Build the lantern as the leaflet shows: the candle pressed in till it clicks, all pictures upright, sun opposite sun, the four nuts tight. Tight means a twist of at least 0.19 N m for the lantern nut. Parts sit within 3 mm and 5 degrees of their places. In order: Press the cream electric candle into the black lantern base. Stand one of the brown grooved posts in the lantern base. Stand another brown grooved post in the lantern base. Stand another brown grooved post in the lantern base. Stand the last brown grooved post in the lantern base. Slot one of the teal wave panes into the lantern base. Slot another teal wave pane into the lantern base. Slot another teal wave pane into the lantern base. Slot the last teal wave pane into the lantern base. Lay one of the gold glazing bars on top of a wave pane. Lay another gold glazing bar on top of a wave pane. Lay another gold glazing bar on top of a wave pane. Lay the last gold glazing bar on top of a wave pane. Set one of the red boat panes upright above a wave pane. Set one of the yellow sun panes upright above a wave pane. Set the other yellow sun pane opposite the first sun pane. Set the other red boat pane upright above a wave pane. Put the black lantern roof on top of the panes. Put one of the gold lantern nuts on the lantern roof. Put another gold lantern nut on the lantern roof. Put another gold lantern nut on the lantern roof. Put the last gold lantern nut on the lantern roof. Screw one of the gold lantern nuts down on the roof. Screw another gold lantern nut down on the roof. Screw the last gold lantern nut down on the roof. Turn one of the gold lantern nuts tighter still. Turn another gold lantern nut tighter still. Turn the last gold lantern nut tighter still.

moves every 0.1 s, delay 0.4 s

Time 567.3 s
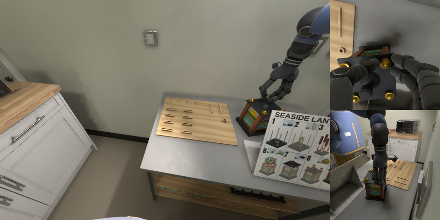C542 R645601391500600500600500497024t500476676i515523678m485523678e651473286

Rt500505500i500495500m500495500
Rt500500501i500495500m500495500
Rt500499500i500495500m500495500
Ri500495500m500500499
Rt500505498i500498499m500498499
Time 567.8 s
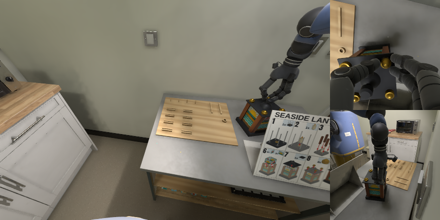C542 R645601391500600500600500496016t500480677i515519678m485519678e651473286

Rt500509497i500497498m500496498
R498499500500503499500t500509497i500496498
R499499500500521499500m500495499e511516502
R499499500500541500500t500508498i500494498
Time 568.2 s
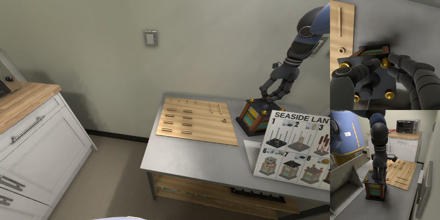C542 R646601391500600500600500496015t500479677i515516679m485517678e651473286

R500500500500552500500t500505498i500495498m500495498
R500500500500554500500t500502499i500498499m500497499
R499500500500553500500e512518502
R500500500500552500500
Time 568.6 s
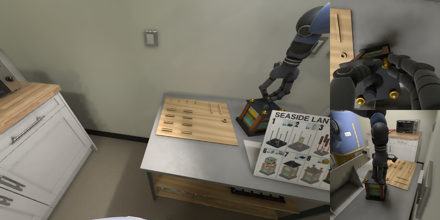C542 R646601391500600500591500459009t500484676i515514678m485516678e654478285

R499500500500552499500
R499500499500552500500
R499500499500551500500e508516502
R499500499500551500500
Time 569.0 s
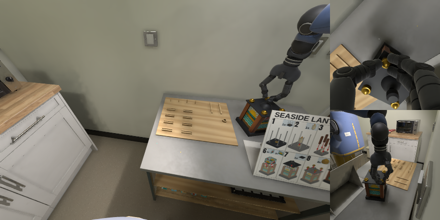C542 R646601392500600501546501411009t500483676i515514677m485516677e659485285

R499499499500551500500
R499500499500552500500e507516503
R499500499500552500500
R498500499500551500500t500502500i500499500
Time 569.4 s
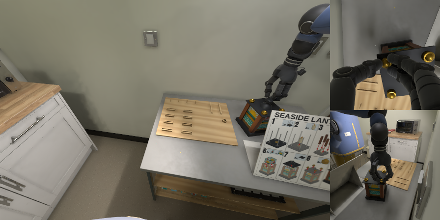C542 R646601391500600501465501406009t500483675i515514677m485516678e663490285

R498500499500551500500e505514503
R499500499500551500500
R498500499500552500500
R498500499500552500500e504513503
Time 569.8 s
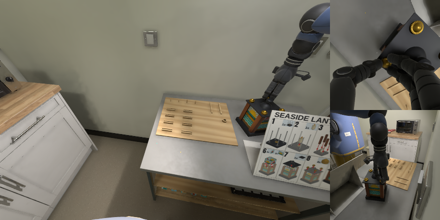C542 R646601391500600501415501447009t500483675i515514677m485515677e667496284

R498500499500552500500
R498500499500551500500
R498500499500551500500e504513503
R498500499500550500500
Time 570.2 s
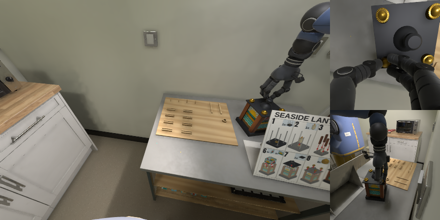C542 R646601391500600501402500518008t500483676i515514677m485515677e669500284

R497500500500549500500e501506503
R498500500500548500500e499502502
R498500500500547500500e499502502
R498501500500546500500t500504499i500499500e498497501
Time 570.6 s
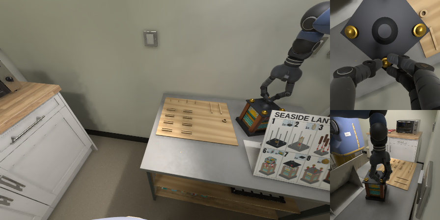C542 R646601390501600501439500579008t500483676i515513677m485514677e670505285

R499501500501546500500e499498501
R499500500501544499500
R499501500500529500500
R499501501500512500500
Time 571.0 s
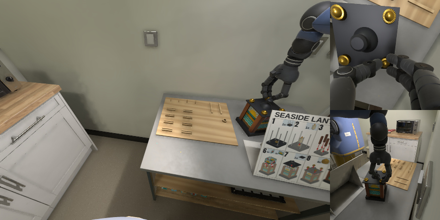C542 R646601390500600500502500600006t500483676i515511676m485514677e670504285

hold
hold
R499501500
Rt500501499i500503500m500501500
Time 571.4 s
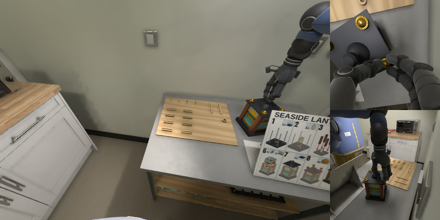C542 R646601391500600500543500590006t500484676i515511677m485514677e670504285

Rt500496500i500507501m500505501
Rt500493501i500510502m500508501
Rt500493501i500510502
Rt500494501i500506501
Rm500502500
Rt500499500
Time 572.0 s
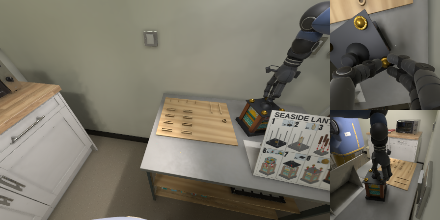C542 R646601391500600500543499590018t500479676i515519678m485519678e670505285

R498497499t500501500
R498493499e497494501
R498486499e494486500
R498475500e489474498
R499468499e485466497
